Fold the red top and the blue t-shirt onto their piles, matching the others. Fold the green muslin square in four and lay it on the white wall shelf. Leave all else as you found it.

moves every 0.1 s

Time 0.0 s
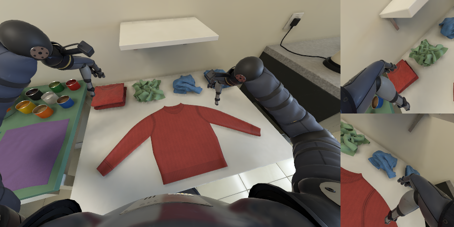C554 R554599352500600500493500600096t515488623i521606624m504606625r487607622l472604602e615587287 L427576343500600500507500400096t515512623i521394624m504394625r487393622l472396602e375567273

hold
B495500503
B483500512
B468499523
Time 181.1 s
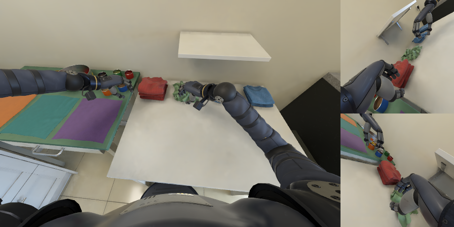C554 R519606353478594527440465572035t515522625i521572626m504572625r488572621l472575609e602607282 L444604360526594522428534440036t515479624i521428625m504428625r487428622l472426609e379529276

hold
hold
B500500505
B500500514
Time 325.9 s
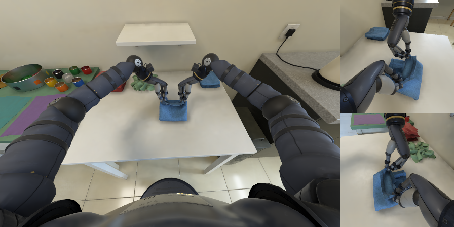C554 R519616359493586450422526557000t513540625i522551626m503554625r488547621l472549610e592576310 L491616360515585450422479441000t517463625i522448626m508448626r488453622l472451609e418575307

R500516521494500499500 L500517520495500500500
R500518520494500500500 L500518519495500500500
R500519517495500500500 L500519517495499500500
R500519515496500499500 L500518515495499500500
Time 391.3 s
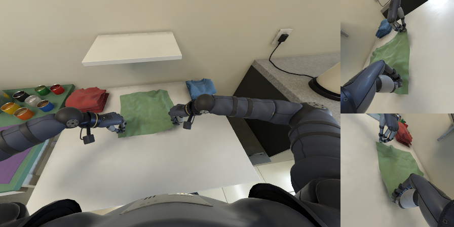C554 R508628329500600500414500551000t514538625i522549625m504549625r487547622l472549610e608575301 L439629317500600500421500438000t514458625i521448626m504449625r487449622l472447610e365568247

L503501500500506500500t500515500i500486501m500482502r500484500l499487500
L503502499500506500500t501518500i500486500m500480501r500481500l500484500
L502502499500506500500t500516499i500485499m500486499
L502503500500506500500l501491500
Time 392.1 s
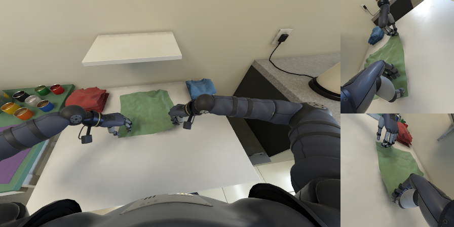C554 R508628329500600500414500551000t514538625i522549625m504549625r487547622l472549610e608574301 L441631317500600500412500452034t515478624i521429625m504429625r487428622l472427610e366570250

L501504499500504500500
L500505500500503500500
L500507500
L500508500
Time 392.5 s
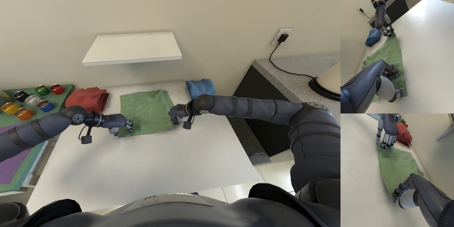C554 R508628329500600500414500551000t514538625i522549625m504549625r487547622l472549610e608574301 L442633317500600500409500458035t515478624i521429625m504429625r487428622l472426610e367571251

L500509500
L500509500
hold
hold
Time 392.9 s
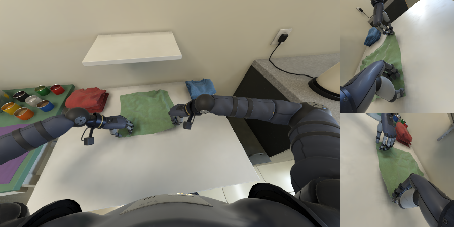C554 R508628329500600500414500551000t514538625i522549625m504549625r487547622l472549610e608575301 L442636317501600501409501458034t515478624i521430625m504429625r487428622l472426610e367572251

L499504500
Li500498500
Lt500496500i500503500m500504500r500505500l500503500
Li500504500r500506500l500504500
L500504500m500504500r500506500
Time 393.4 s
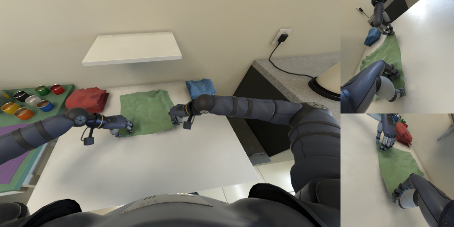C554 R508628329500600500414500551000t514538625i522549625m504549625r487547622l472549610e608575301 L441636317501600501409501457030t515477624i521432625m504432625r487433622l472429610e367572251

L501504500t500496500i500504500m500505500r500505500l500505500
L501504500i500504500l500505500
L501504500t500496500m500504500
L501504500t500495500i500503500
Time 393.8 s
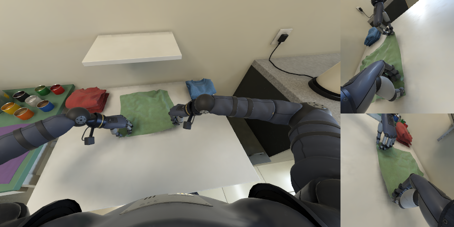C554 R508628329500600500414500551000t514538625i522549625m504549625r487547622l472549610e608575301 L442636318500600500409500457026t515476624i521435625m504437625r487437622l472434610e367573252

hold
Lt500494500
Lt500496499r500503500l500503499
Lt501491498i499503499m500502499r500505500l500505499
Lt501487497i499505499m500503499r500505500l500505500
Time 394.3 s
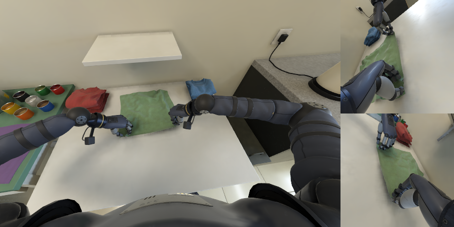C554 R508628329500600500414500551000t514538625i522549625m504549625r487547622l472549610e608575301 L442636318500600500409500457019t515472624i521438625m504438625r487440622l472438609e367573252

hold
L501503500
Lt500497499i500502499m500502500r500501500l501502500
L500503500t500498500i500502500r500502500
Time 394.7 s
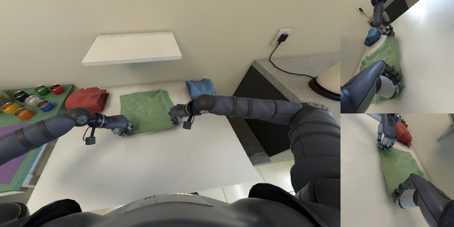C554 R508628329500600500414500551000t514538625i522549625m504549625r487547622l472549610e608574301 L443636318501600500409501458007t516463622i520441624m504441624r487443622l472441609e367573252

L501502500
L501502500l500501500
L501502500t500498500i500502500m500502500r500502500l500502500
L501502500
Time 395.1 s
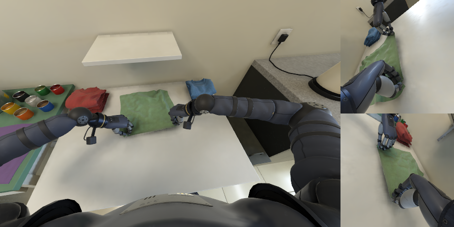C554 R508628329500600500414500551000t514538625i522549625m504549625r487547622l472549610e608574301 L443636318501600500409501457003t516461622i520444624m504443624r487445622l473443609e368574253

Lt500498499
Lt500497499i500501500m500502500r500502500l500502500
Li500501500
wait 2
Li500502500
L500499499
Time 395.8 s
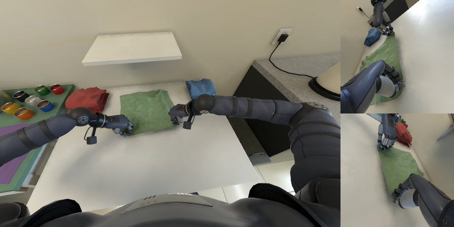C554 R508628329500600500414500551000t514538625i522549625m504549625r487547622l472549610e608575301 L444636318500600500409501458000t516460622i520445624m504445624r487447622l473445609e368574253

L499495499500498500500t500497500
L499490499500497500500m500501500r500501500l500501500
L499487498500497500500
L500487498500497500500t500497499i500503499m500502500r500502500l500502500
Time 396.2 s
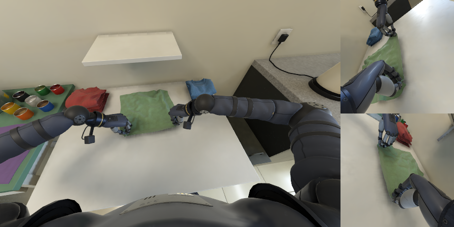C554 R508628329500600500414500551000t514538625i522549625m504549625r487547622l472549610e608574301 L443632317500600500411501454000t516459622i520445624m504446624r487448622l473446609e367572252

L500488498500497500500t500496499
L499490499500498501500
L499495499i500504499
Lm500501500r500501500l500501500
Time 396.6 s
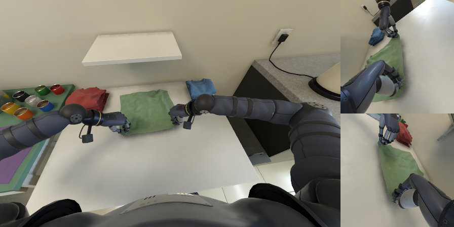C554 R508628329500600500414500551000t514538625i522549625m504549625r487547622l472549610e608574301 L443628317500600500412500452000t515459623i521445625m504448624r487449622l472448609e366570251

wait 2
Lt500496499
hold
Li500505499
Lm500501500r500501500l500501500
Lt501495498 B498500500
B488500500
R500500499501500500500 Lm500501500r500501500l500501500 B473500500
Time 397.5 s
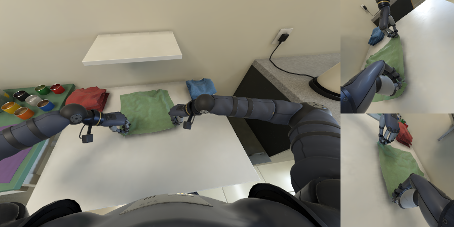C554 R508628329500600499414500551000t514538625i522549625m504549625r487547622l472549610e608574299 L443629317500600500412500452000t515459623i521446625m504449624r487451622l472449609e366570249

Li499505498 B458500497
B448501495
B444501496
B446501499
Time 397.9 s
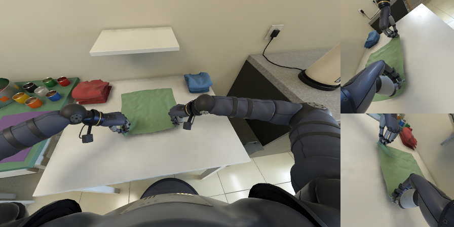C553 R508628329500600501414500551000t514538625i522549625m504549625r487547622l472549610e608575301 L443628317500600500412500452000t515459622i521446625m504449624r487451622l472450609e366570251

B453500500
B464500500
B478500500
hold
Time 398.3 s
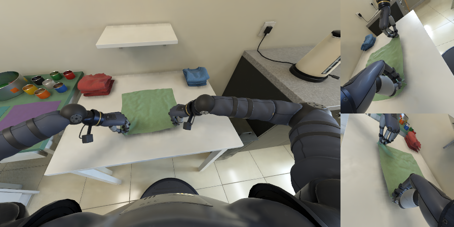C553 R508628329500600501414499551000t514538625i522549625m504549625r487547622l472549610e608575302 L443628317500600501412500452000t515459622i521446625m504449624r487452622l472450609e366570252

hold
hold
L500500500
hold
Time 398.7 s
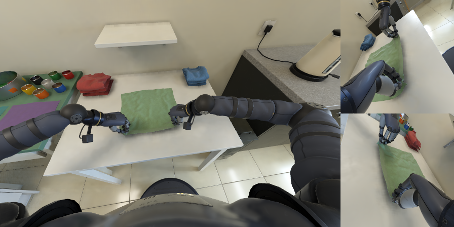C554 R508628329500600500414500551000t514538625i522549625m504549625r487547622l472549610e608575300 L443629317500600500412500452000t515459622i521446625m504449624r487452622l472450609e366570250

hold
hold
hold
hold
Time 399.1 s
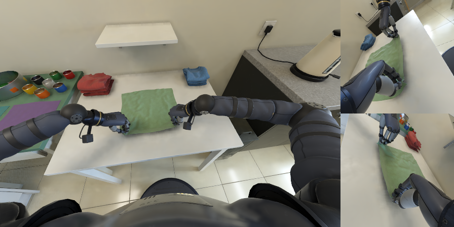C554 R508628329500600500414500551000t514538625i522549625m504549625r487547622l472549610e608575300 L443629317500600500412500452000t515459622i521446625m504449624r487452622l472450609e366570250

hold
R500497497 L500497497500499500500
R501494494499499500500 L501493494499498500500
R501488490498498500500 L501488491498498500500
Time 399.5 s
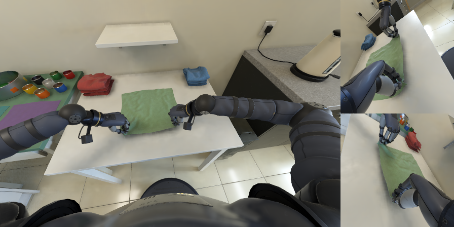C554 R508627328500600500414500551000t514538625i522549625m504549625r487547622l472549610e608574300 L443628316500600500413500451000t515459622i521446625m504449624r487452622l472450609e366570250

R501484487497497499500 L501484488497497499500
R501481487497497499500 L500481488497496499500
R501480489497497499500 L500479489497496500500
R500479492496497500500 L500478492496496500500
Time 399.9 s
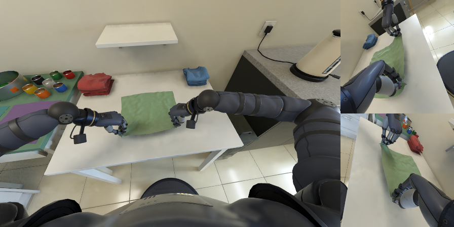C554 R509619322501600496412503547000t514538625i522549625m504549625r487547622l472549610e609570301 L443619311501600496416498446000t515459622i521446625m504449624r487452622l472450609e365566247

R499478494496497500500 L500477494496497499500
R499477496496498500500 L500477495496498499500
R499477496496498499500 L499477496496498500500
R499475497496498499500 L499476497496498500500
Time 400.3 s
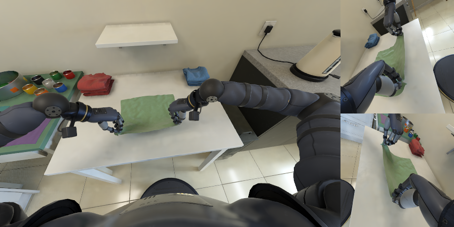C554 R509610320502600490410506544000t514538625i522549625m504549625r487547622l472549610e609565302 L443610308502599490418496443000t515459622i521446625m504449624r487452622l472450609e364563246

R499475497496498500500 L499475498496498500500
R500476498496498500500 L500476498496498500500
R500478499496498500500e496487504 L500478499496498500500
R500483500497498499500e497488504 L499483500
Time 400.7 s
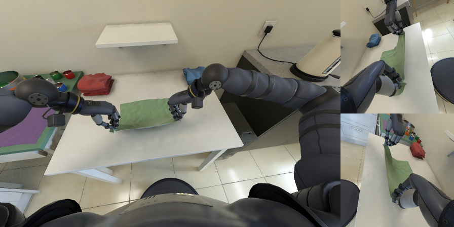C554 R508599319502599485409508541000t514538625i522549625m504549625r487547622l472549610e608560304 L443599307502599485420493441000t515459622i521446625m504449624r487452622l472450609e364561248

R499488500 L499489500498499499500
R499494500499500500500 L500494500
R500498500
hold
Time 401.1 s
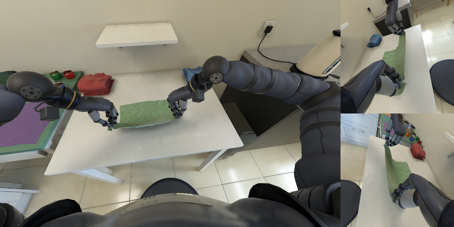C554 R508596319503598483409510540000t514538625i522549625m504549625r487547622l472549610e607558305 L443596307503598483420492440000t515459622i521446625m504449624r487452622l472450609e364561249

hold
hold
hold
R499501505499500500500 L499501504499500500500
R498502510497500500500 L499502510497500500500
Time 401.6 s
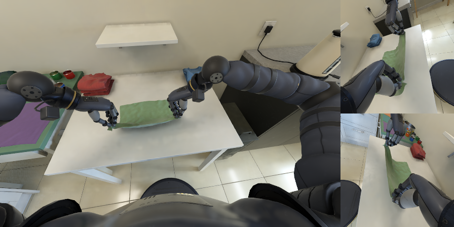C554 R508596320503598482409510540000t514538625i522549625m504549625r487547622l472549610e607559305 L443596308503598482420492440000t515459622i521446625m504449624r487452622l472450609e365561250

R497504518495499499500 L497504518495500500500
R496506524494499499500 L496506524494499500500
R496508527493499499500 L495508527494499499500
R496509528493499499500 L495509528493499499500
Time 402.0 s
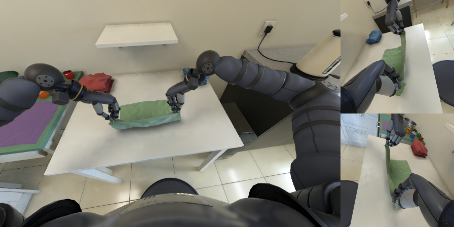C554 R507599328504596474408514537000t514538625i522549625m504549625r487547622l472549610e602560308 L441598317504597474421488440000t515459622i521446625m504449624r487452622l472450609e368565258

R495510528494500499500 L495510528493499499500
R495511528494500499500 L496511529493499500500e512506525
R496512528494501499500 L496511528494499500500
R496512527495502498500 L496512527495498500500
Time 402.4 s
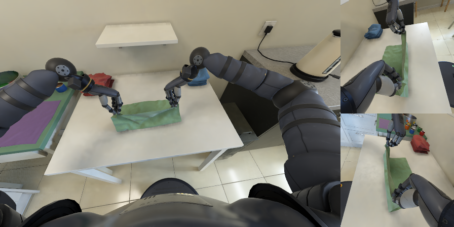C554 R505603340506593464409519536000t514538625i522549625m504549625r487547622l472549610e594563313 L440603329506593464421482441000t514459622i521446625m504449624r487452622l472450609e373568269

R496513526496502498500 L496514526495498500500
R496514526495502498500e478503509 L495514526495498500500
R496516526495502498500e478502508 L496515526496498500500
R496516525496502499500 L496516525496498501500
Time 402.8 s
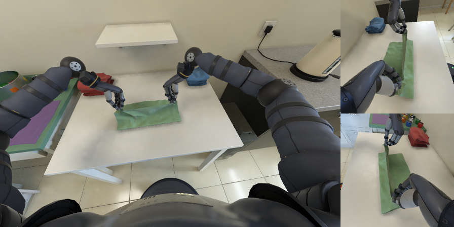C554 R503609351507590457410525537000t514538625i522549625m504549625r487547622l472549610e584565316 L438609340507590457423478440000t514459622i521446625m504449624r487452622l472450609e379572278

R496517523497502499500 L496517524496498501500
R496518523498502498500 L497518523497498501500
R496520522498502498500 L497520522498498501500
R497520520498502499500 L497521521498498501500
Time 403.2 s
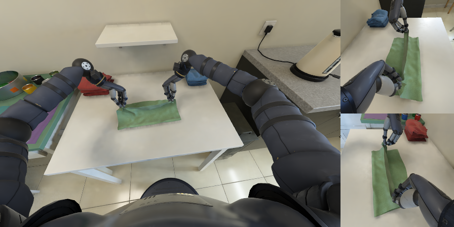C554 R501617361508587452412529538000t514538625i522549625m504549625r487547622l472549610e573567319 L436617350508588452425474439000t514459622i521446625m504449624r487452622l472450609e386574286

R497520518499502499500 L497521518498499501500
R498520515500502499500 L498520515499499501500
R498516511500501499500 L498516511
R499511507500501499500 L499511507500499501500
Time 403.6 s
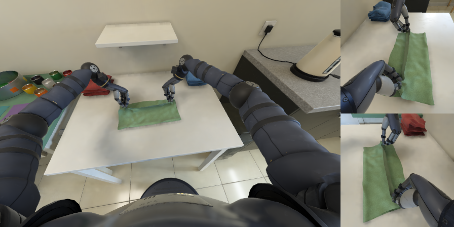C554 R500625368508586450413530539000t514538625i522549625m504549625r487547622l472549610e564570320 L435625356508586450426471439000t514459622i521446625m504449624r487452622l472450609e393577291

R499505503 L499505503
L500501501501499500500
R500499500501500500500
hold
